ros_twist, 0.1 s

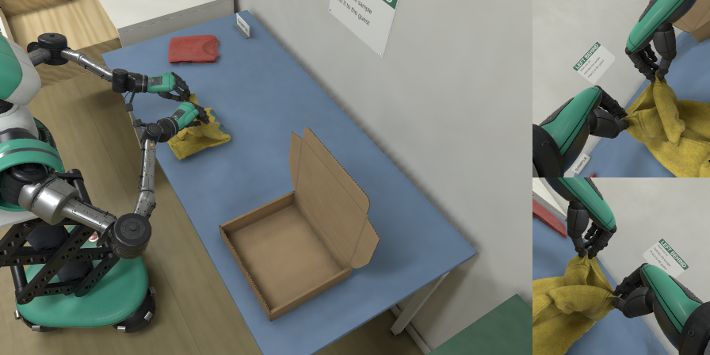R 586 -67 139, 62 11 -78, 67 46 59, 0, tips 16 36 124, 23 50 125, 4 50 126, -13 47 122, -28 49 110. L 585 53 139, 61 -10 -78, -67 45 -59, 0, tips 15 -38 125, 20 -52 126, 4 -52 127, -13 -48 122, -28 -49 109. Base. Camera 254 -1078 1194, 31 52 -80, 87 -49 1

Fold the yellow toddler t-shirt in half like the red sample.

right_twist: {linear: {x: -0.059, y: -0.003, z: -0.065}, angular: {x: -0.03, y: -0.39, z: 0.02}}
right_gripper: {position: 0.000}
right_thumb: {thumb_x: 0.000, thumb_y: 0.000, thumb_z: 0.000}
right_index: {index_x: 0.000, index_y: 0.000, index_z: 0.000}
right_middle: {middle_x: 0.000, middle_y: 0.000, middle_z: 0.000}
right_ring: {ring_x: 0.000, ring_y: 0.000, ring_z: 0.000}
right_little: {little_x: 0.000, little_y: 0.000, little_z: 0.000}
left_twist: {linear: {x: -0.051, y: 0.002, z: -0.057}, angular: {x: 0.05, y: -0.34, z: -0.05}}
left_gripper: {position: 0.000}
left_thumb: {thumb_x: 0.000, thumb_y: 0.000, thumb_z: 0.000}
left_index: {index_x: 0.000, index_y: 0.000, index_z: 0.000}
left_middle: {middle_x: 0.000, middle_y: 0.000, middle_z: 0.000}
left_ring: {ring_x: 0.000, ring_y: 0.000, ring_z: 0.000}
left_little: {little_x: 0.000, little_y: 0.000, little_z: 0.000}
cmd_vel: {linear: {x: 0.000, y: 0.000}, angular: {z: 0.00}}
